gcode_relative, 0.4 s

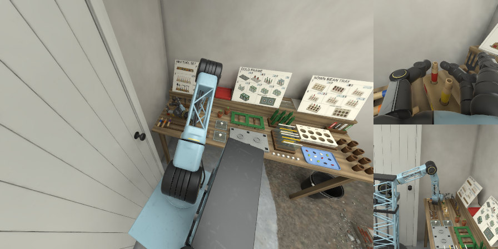R 527 -591 113, 97 -24 -8, -24 -97 0, 20, tips 0 -23 176, 30 103 172, 0 21 178, -30 106 171. Base. Head -63 49. Camera -24 133 872, 30 -59 -75, -89 -45 0

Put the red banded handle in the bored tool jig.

G91 G1 X-0.4 Y0.5 Z14.1 A0.2 B0.7 C0.0 S17.0
M100 (thumb) 0.0 3.3 0.1
M100 (index) 0.0 12.7 -10.8
M100 (middle) 0.0 -1.6 0.0
M100 (ring) 0.0 12.2 -9.8
